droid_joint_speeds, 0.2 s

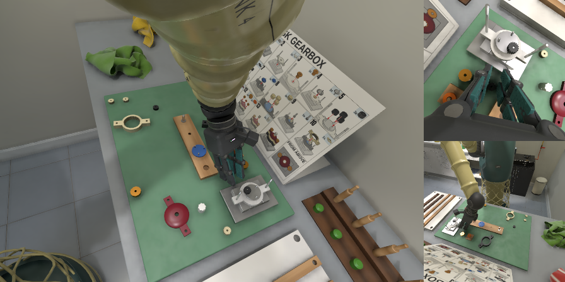R joints 128 12 20 98 118 59 145, 771 -253 865, -3 -45 -89, -100 8 -1, 22. Torso joints 586. Base. Camera 498 -362 1361, 49 35 -80, 70 -71 12

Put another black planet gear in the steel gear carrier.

[0.00, 0.01, 0.00, 0.00, 0.00, 0.00, 0.00, 0.83, 0.000, 0.000, 0.000, 0.00]
